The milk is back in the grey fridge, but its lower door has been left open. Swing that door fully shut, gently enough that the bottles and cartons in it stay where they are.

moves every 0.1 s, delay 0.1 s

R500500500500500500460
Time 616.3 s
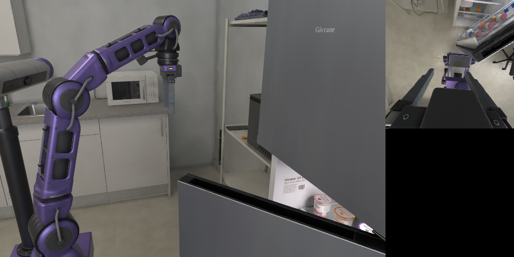C519 R477560471500600500528500404080e419538421

R503501494500500500460
R507502485500500500460
R512504474
R515507466500500499500
R518512459500499499500
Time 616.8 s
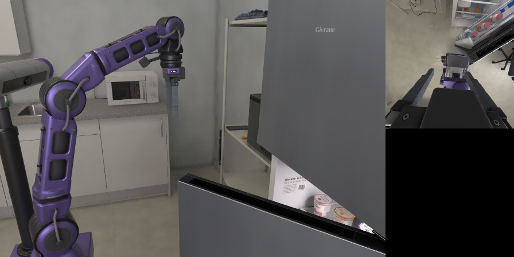C519 R481561463500600500528500404077e417538419

R519516454501499498460
R520520452501499497460
R518522453501499497460
R519524454501498496500
R519525455501498495500
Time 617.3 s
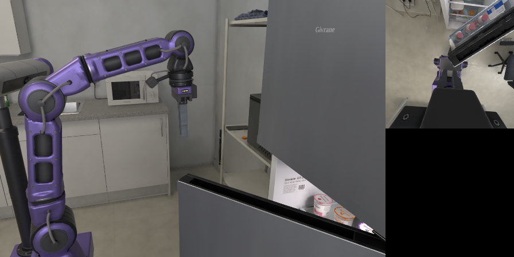C519 R491572438504600502530501405005e410536411

R518527456501498495500
R519529457501497495500
R520531458502497494500
R520533460502497493500
R520535463502497493500
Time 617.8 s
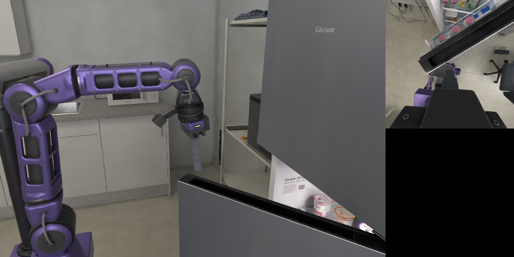C519 R501588414514599506535501406000e406536407

R520537466502496492500
R520538472503496492500
R519537479503497492500
R517534489502497493500
R514528497502497494500
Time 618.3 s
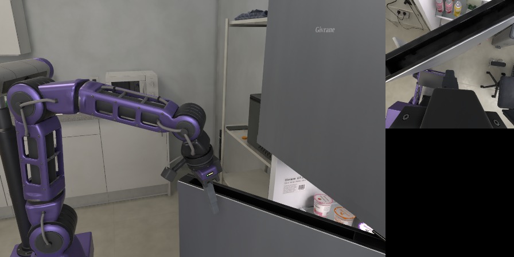C519 R512610399527595513542501409000e410536406

R510521503501498495500
R507515505501499497500
R503507504501499498500
R502503502
R500500500
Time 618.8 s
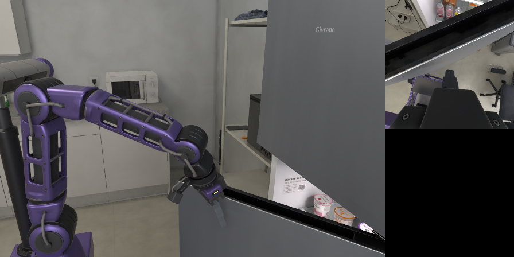C519 R516617401532593516544500410000e412536406

hold
hold
R502499503
R505498509
R506498512
R506498512
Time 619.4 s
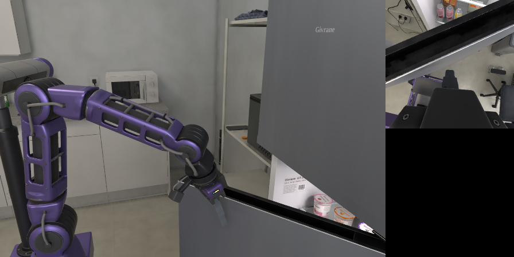C519 R517616403532593516544500410000e413536407

R506499512
R507499512501501499500
R508499513501502498500
R510499517501502497500
R513499521502502496500
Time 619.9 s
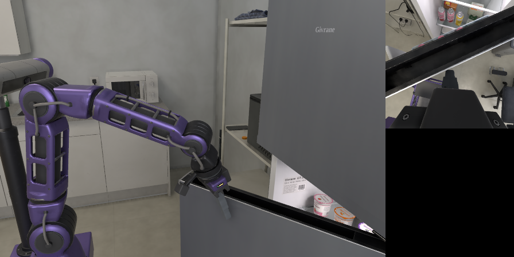C519 R520616409534593516543500410000e415537408

R514499522502502495500
R516500523502502495500
R518500525502502495500
R521500526503502495500
R524500527503502494500
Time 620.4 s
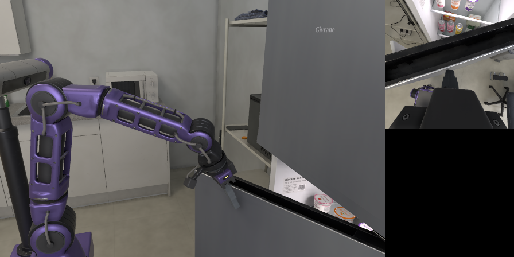C519 R528615420541589517539500408000e417537410

R525500526502503494500
R525500525502503494500
R525500523503502495500
R525500520503502495500
R525500518502503495500
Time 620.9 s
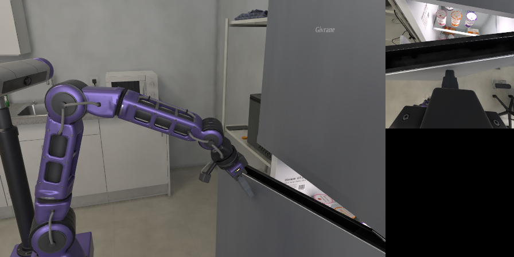C519 R543615435552583520535500406000e427539415

R523500516501503495500
R522500515501502495500
R520500513502501496500
R519500511502501496500
R518500509501502496500
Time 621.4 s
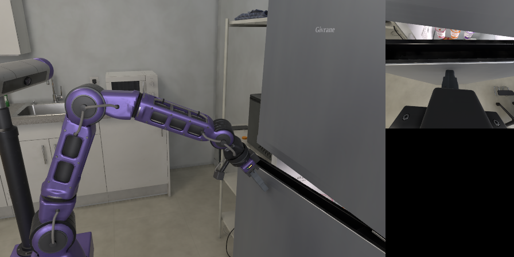C519 R555615443559578520531500405000e435542420

R516500508501502497500
R515500507501501497500
R513500506501501497500
R511500505
R509500503500501498500
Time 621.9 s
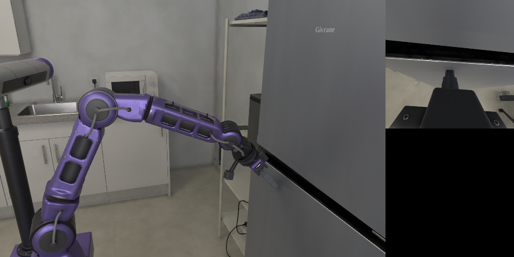C519 R563615447564575519528500404000e439545422

R507501503
R504500503
hold
hold
R503499501501500499500
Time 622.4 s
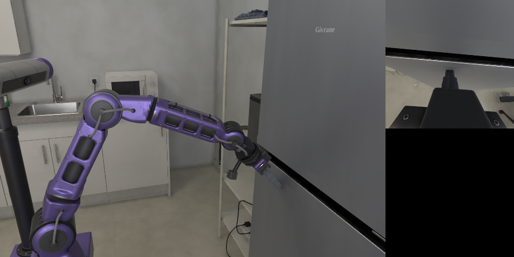C519 R566616448565574518527500404000e441546423

R497499500
R486499496
R471497492500500500540
R460494488500500500540
R455491486500500500540
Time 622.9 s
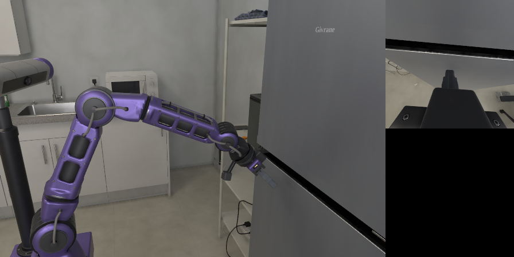C519 R560615446566573519527500404000e435543421

R454487486500500500540
R459487488500500500540
R468488490500500501538
R480492494
hold
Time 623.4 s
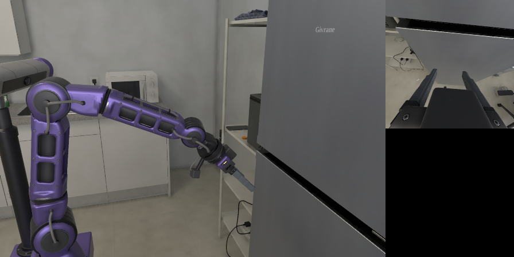C519 R536608439566573519527500404078e412536410

R499500500
hold
hold
hold
hold
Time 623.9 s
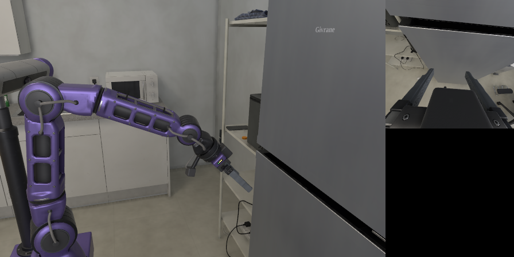C519 R535608439565573519527500404080e412536410

hold
hold
hold
hold
hold
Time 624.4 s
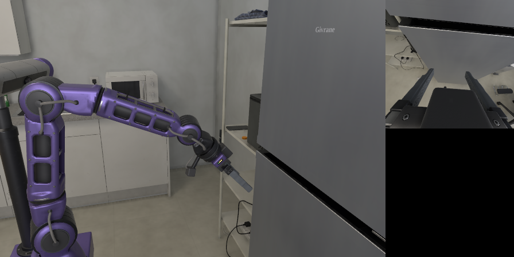C519 R535608439565573519527500404080e412536410

hold
hold
hold
hold
hold
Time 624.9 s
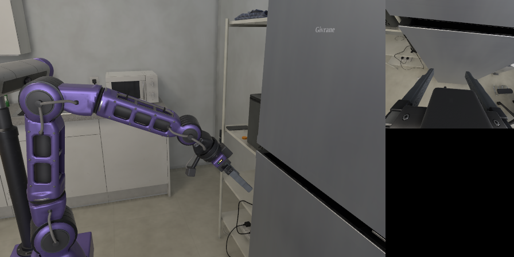C519 R535608439565573519527500404080e412536410

hold
hold
hold
hold
hold
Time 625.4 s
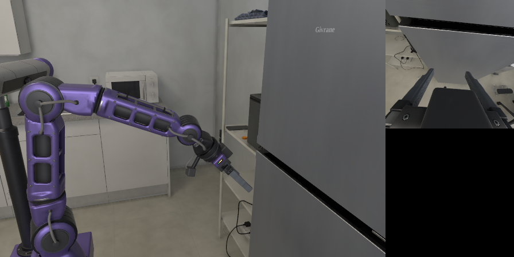C519 R535608439565573519527500404080e412536410

done
